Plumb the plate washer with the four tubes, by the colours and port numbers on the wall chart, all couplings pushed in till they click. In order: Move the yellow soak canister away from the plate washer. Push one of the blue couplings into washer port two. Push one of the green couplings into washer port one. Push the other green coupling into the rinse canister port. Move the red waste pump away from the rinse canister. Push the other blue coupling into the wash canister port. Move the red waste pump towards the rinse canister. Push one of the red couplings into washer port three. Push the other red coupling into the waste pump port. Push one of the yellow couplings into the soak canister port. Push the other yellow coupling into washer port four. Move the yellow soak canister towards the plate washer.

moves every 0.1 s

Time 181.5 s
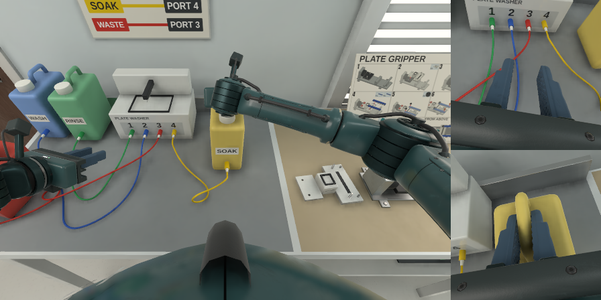C548 R502594389500557582600500500014e568564309 L420599339524553581596500472029e365539241 E500548

R500494500
R500492500
R500491500
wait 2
R498490499
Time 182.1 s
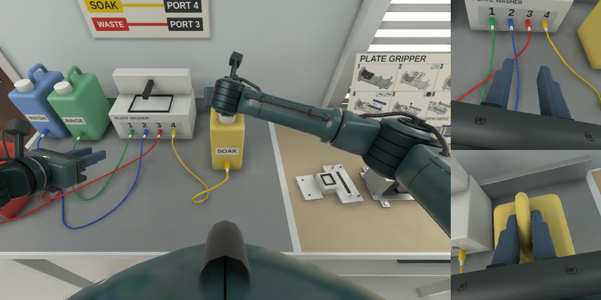C548 R502594388500558582600499500014e568563309 L420599339524553581596500472029e365539241 E500548

R497488497
R493486493
R489485490
R485485486501500501500
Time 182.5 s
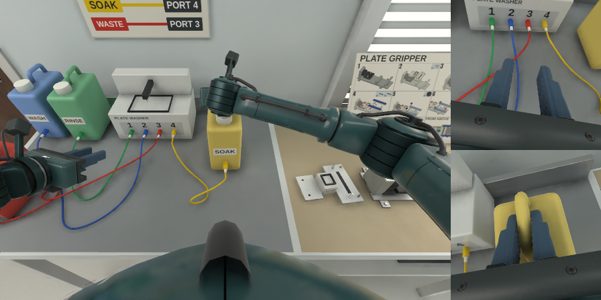C549 R499593386500558582600499500014e567563309 L420599338523553581596500472029e364539240 E500548

R482481482
R480482481
R479486483
R479491486
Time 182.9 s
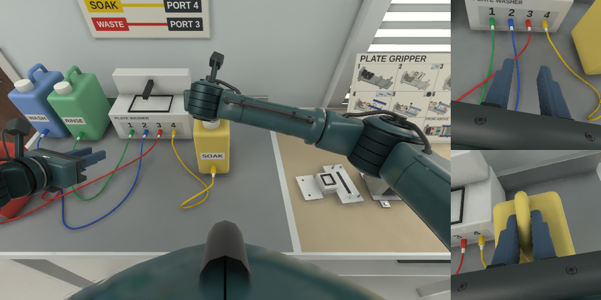C549 R490590379500558582600499500014e562563309 L420599339523553581596500472029e365539241 E500548

R478491488
R477490490
R476490491
R476490493
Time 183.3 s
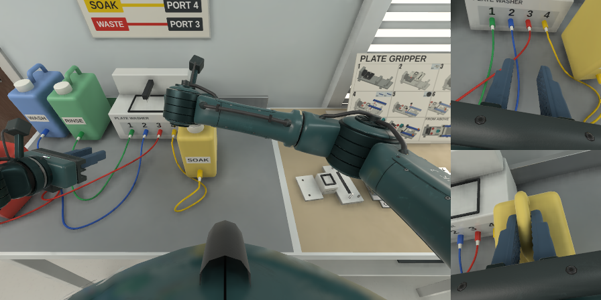C549 R481590376500558582600500500014e553563309 L420599339523553581596500472029e365539241 E500548

R477490495
R480490495
R484490495
R489490496
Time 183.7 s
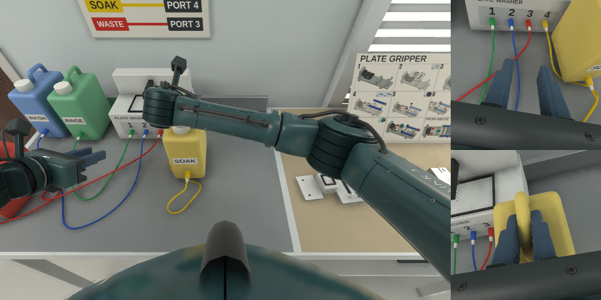C549 R472590375500558582600500500014e544562309 L420599339524553581596500472029e365539241 E500548

R494490497
R497490497
hold
R500491497
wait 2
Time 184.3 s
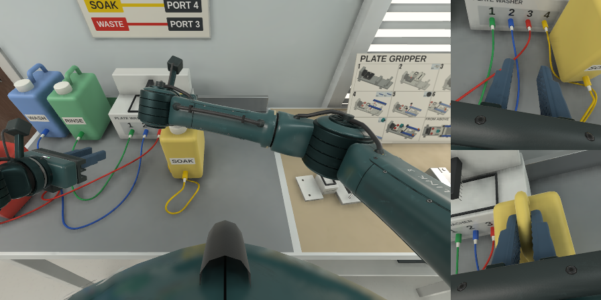C549 R470590375500558582600500500014e542562308 L420599339524553581596500472029e365539241 E500548

hold
R500490497
R500488496
R500487496
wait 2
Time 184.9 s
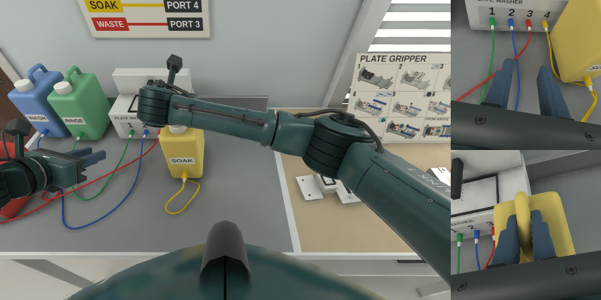C549 R470589375500558582600500500014e543562309 L420599339524553581596500472029e365539241 E500548

R501491498
R504491499
R507490501
R513490505502501500500
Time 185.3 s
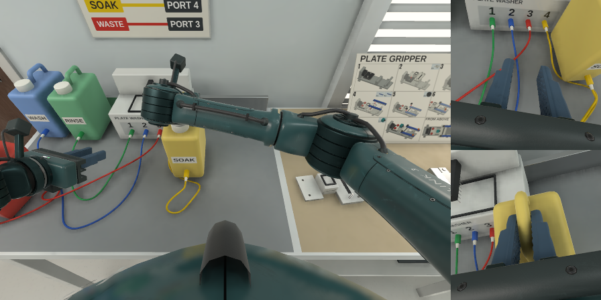C549 R472589376500558582600500500014e544562309 L420599339524553581596500472029e365539241 E500548

R518490508503501500500
R520491509504500500500
R519491508503500500500
R514490504503500500500
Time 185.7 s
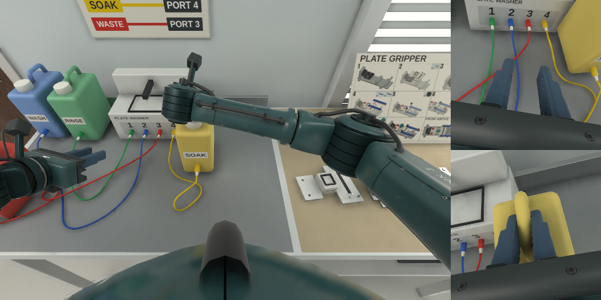C549 R480590380500555583600500500014e551562309 L420599339524553581596500472029e365539240 E500548

R509490502
R505491501
R503493500
R502496499
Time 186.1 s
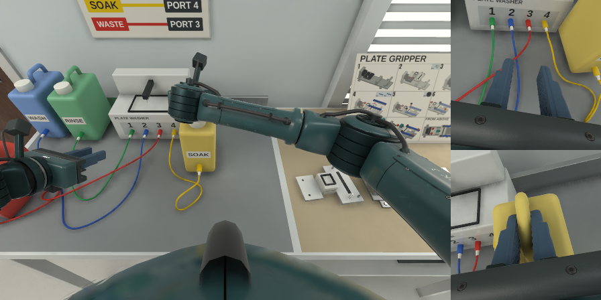C549 R482590381499555584600500501014e553563310 L420599339524553581596500472029e365539241 E500548

R503498499
R503497499
R502496499
R500496498
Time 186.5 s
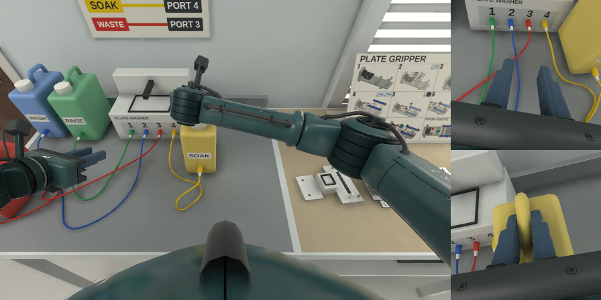C548 R483591382499554584600500500014e554563310 L420599339524553581596500472029e365539241 E500548

R498496497
R495496496
R491496494
R488496493
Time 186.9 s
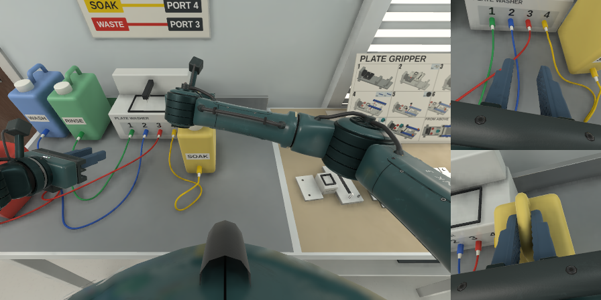C548 R480591381500553585600500500014e551563309 L420599339524553581596500472029e365539241 E500548

R487496492
R483497491
R482498490
R484500489
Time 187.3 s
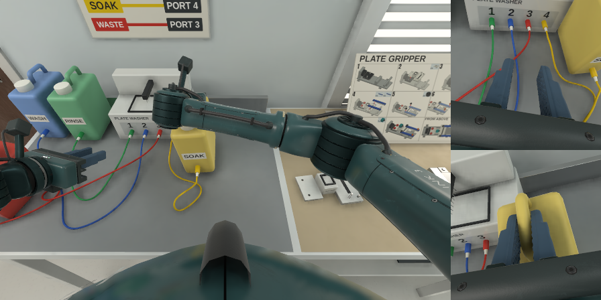C548 R475590380501552585600499500014e546563309 L420599339523553581596500472029e364539241 E500548

R486501489
R489502491
R491503492
hold
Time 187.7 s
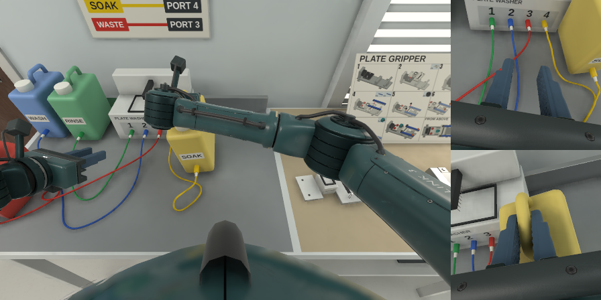C548 R472589379500552585600499500014e543562309 L420599339523553581596500472029e364539241 E500548

hold
R496504494
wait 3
R496503493
R496501494
R496499494
R496498495
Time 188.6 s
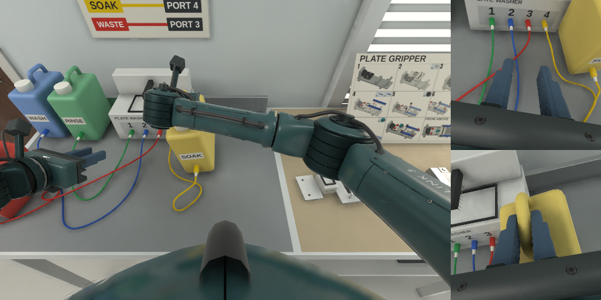C548 R472589379500552585600499500014e543562309 L420599339523553581596500472029e365539241 E500548

R496496495
R497495495
hold
R497494495
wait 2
R498493495
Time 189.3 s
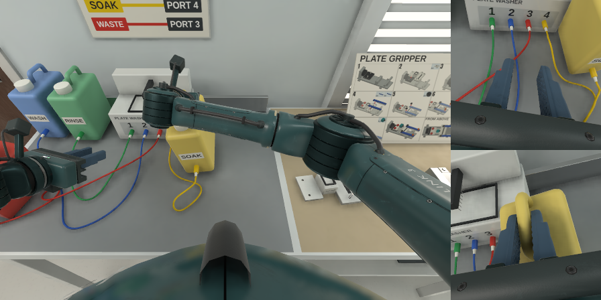C549 R471589379500553585600499500014e543562309 L420599339524553581596500472029e365539241 E500548

R500492495499500501500
R504490496498500500500
R507488497497500500500
R508488498497500501500
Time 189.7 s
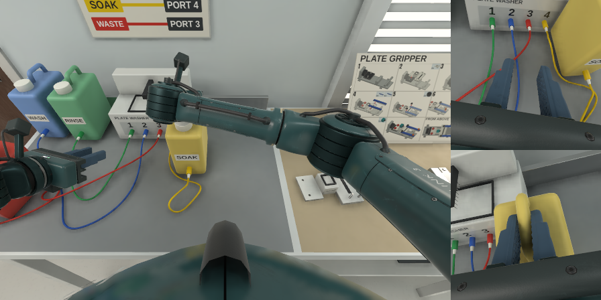C549 R474589378500557582600500500014e545562309 L420599338524553581596500472029e365539240 E500548

R511489499498500500500
R513492499498500500500
R514493499498501500500
R511494499498500500500
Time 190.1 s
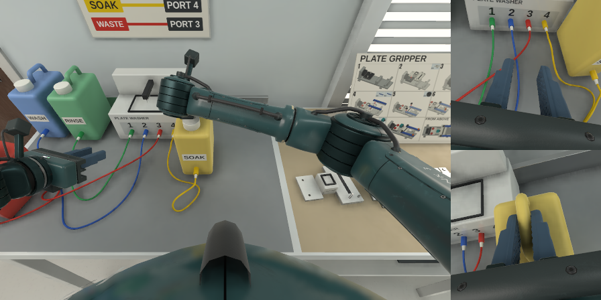C549 R479590379501561580600499499014e549562310 L420599339524553581596500472029e365539240 E500548

R508494499498500500500
R503494497499500501500
R501494496
hold
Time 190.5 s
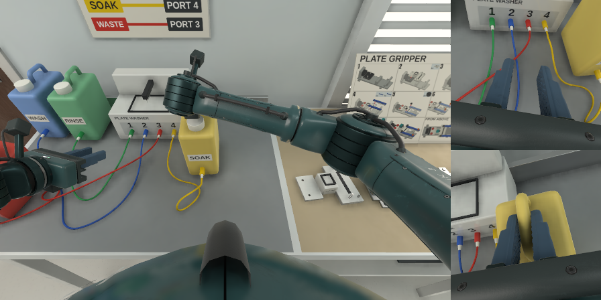C549 R481591379500562579600500500014e551562310 L420599339524553581596500472029e365539241 E500548

R500494497
hold
hold
R498493496
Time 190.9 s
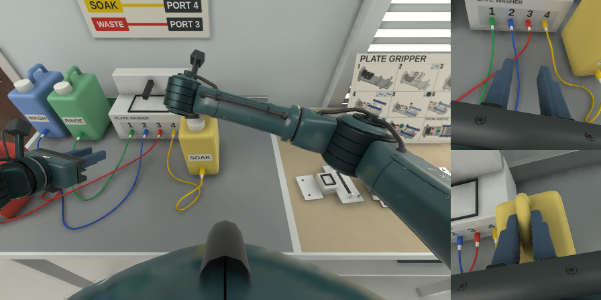C549 R481591380500562579600500500014e551562310 L420599339524553581596500472029e365539241 E500548

R496492496
R493491495
R490490495
R487491495
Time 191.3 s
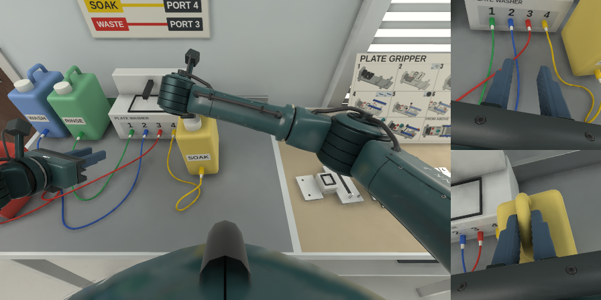C549 R478590379501562578600499500014e549562310 L420599339524553581596500472029e365539241 E500548

R485491495
R485492495
R486493495
R489494496
